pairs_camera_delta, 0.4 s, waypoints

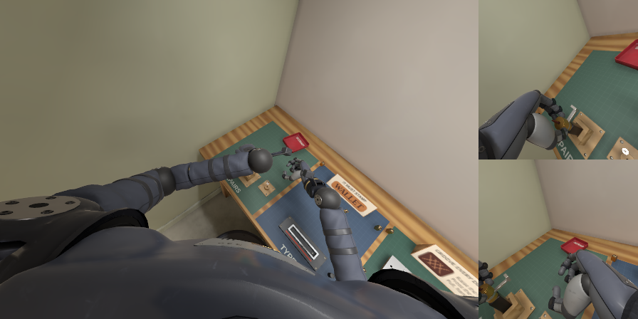R 195 41 687, -63 3 78, 50 -75 43, 11, tips 17 28 107, 18 66 108, 6 43 74, -10 40 66, -22 39 60. L 44 11 679, 0 50 87, 30 83 -48, 17, tips 15 -29 124, 24 -61 126, 5 -63 126, -10 -43 56, -22 -42 51. Base. Head 12 60. Camera 733, 0 -50 -86

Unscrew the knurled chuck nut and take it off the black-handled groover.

R: position x=+0 y=+0 z=+0 grip=-1 thumb thumb_x=+0 thumb_y=+0 thumb_z=+0 index index_x=+0 index_y=-1 index_z=+0 middle middle_x=+0 middle_y=+0 middle_z=+0 ring ring_x=+0 ring_y=+0 ring_z=-1 little little_x=+0 little_y=+0 little_z=+0 | L: position x=+1 y=+0 z=+0 rotation rx=+0.0 ry=+10.1 rz=+17.5 grip=+10 thumb thumb_x=+0 thumb_y=+6 thumb_z=+0 index index_x=+0 index_y=-8 index_z=+0 middle middle_x=+0 middle_y=-6 middle_z=+0 ring ring_x=+0 ring_y=+2 ring_z=+1 little little_x=+0 little_y=+0 little_z=+0 | base forward=+0 left=+0 turn_left=+0.0
